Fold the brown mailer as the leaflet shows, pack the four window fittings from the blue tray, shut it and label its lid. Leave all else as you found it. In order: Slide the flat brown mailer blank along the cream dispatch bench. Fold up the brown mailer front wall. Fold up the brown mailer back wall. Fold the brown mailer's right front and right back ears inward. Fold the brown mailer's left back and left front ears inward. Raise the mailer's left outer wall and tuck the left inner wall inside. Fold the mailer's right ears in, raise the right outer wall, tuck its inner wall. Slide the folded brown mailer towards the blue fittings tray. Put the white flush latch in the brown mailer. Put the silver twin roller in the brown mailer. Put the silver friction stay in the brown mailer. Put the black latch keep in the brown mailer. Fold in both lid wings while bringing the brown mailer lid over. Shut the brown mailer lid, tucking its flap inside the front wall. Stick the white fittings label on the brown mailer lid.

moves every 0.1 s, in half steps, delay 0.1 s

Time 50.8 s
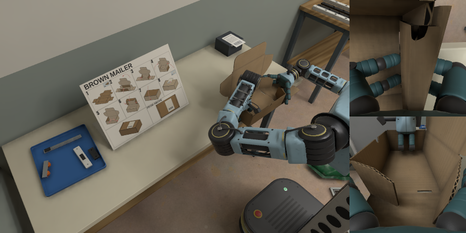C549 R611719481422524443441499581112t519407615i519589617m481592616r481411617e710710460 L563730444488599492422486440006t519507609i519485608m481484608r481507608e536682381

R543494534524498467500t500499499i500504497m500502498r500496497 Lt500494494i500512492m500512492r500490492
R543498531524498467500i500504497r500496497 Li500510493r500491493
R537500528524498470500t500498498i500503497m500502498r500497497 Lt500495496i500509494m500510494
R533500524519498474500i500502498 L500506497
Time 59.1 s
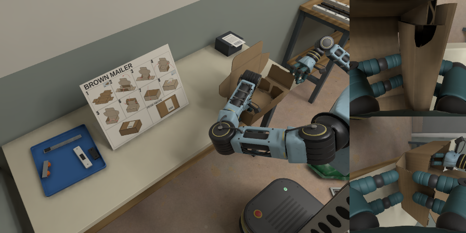C549 R628708483438563452450422462028t519476610i519521609m481523609r481479609e718701466 L563731444488599491422484439004t519506608i519486607m481487607r481507608e536682381

R414464484512500486500m500517504
R417478481513500485500i500503501
R420488479515500484500m500513501
R429500473518500478500m500502499
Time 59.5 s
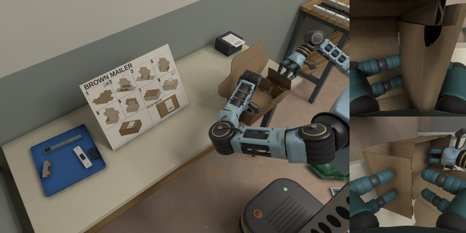C549 R613704480446573458442431456037t519473611i519527611m481530614r481474611e706699474 L563731444487599490422484439004t519507608i519487607m481487607r481507608e536682381

R437512471522500474500m500498497
R452526471525502468500m500497497
R463538475528502466500m500498498
R477550484527502467500m500499499
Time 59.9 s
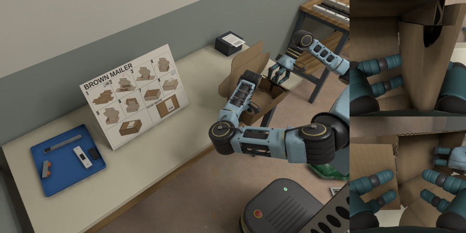C549 R606708477458585467433447449037t519473611i519527611m481527611r481474611e694697479 L563731444487599490422484440004t519507608i519487607m481487607r481507608e536682381

R489558491525500471500
R499564499521500475500
R503574500518500475500t500496503r500496503
R506566503519500474500t500496503r500497502e487496504 L501504499
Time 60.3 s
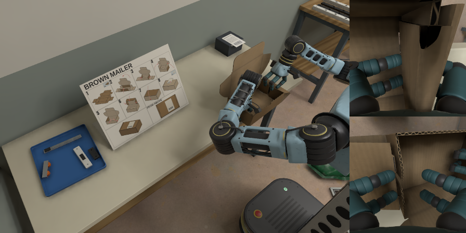C549 R605718476473594479425466443036t519474610i519527611m481527611r481475610e689696480 L563731444487599490422483440004t519507608i519487607m481487607r481507608e536682382

R511550506524500470500e480480516
R511538506525500468500e475468523
R508530506524500470500e472466523
R507520504516500479500e480474516
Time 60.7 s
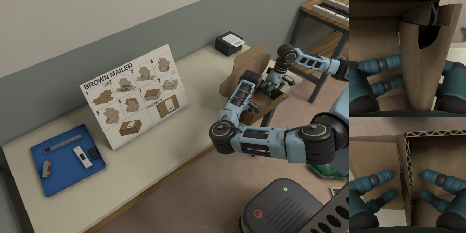C549 R607725478490599492421487440037t519473611i519527611m481527611r481473611e686692483 L563731444487599490422483440004t519507608i519487607m481487607r481507608e536682382

Lm500507495r500490492
hold
hold
R500500500501500501500t500499500
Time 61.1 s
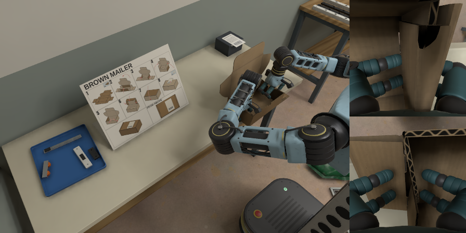C549 R608726478495600496421493439037t519473611i519527611m481527611r481473611e684691484 L563731444487599490422483440004t519507608i519487607m481487607r481507608e536682382

hold
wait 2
R499502499500500500500t500503498i500497498m500497498r500503498
R499504499501500499500e497490506
R499504499t500503498m500497498e497484508
